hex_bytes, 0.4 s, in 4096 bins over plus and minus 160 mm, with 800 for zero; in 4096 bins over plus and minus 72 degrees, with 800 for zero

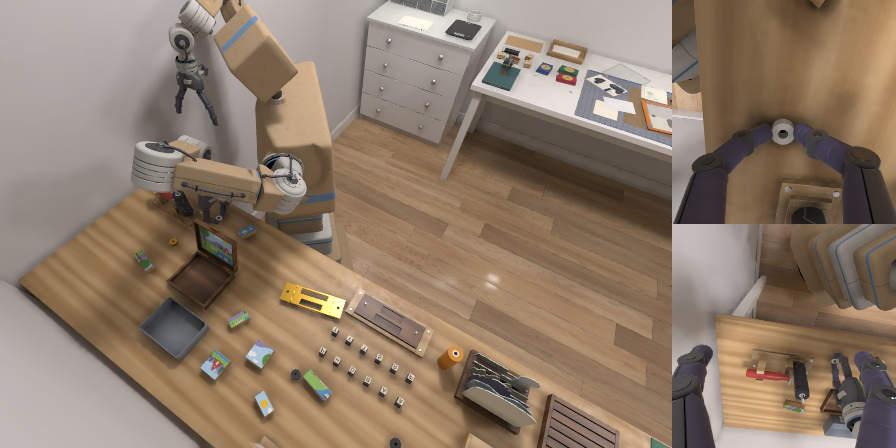R -450 701 939, -8 98 -18, 92 0 -40, 126, tips 0 -74 146, 0 74 147. L -384 929 684, 0 100 0, -37 0 -93, 17, tips 0 16 146, 0 -17 146. Base. Camera 945, 2 81 58, 100 -3 0

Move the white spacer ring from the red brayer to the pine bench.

8048007FF8008008000008008008008008008007FF7F980D800800800C648008AE81A80073C820800800800
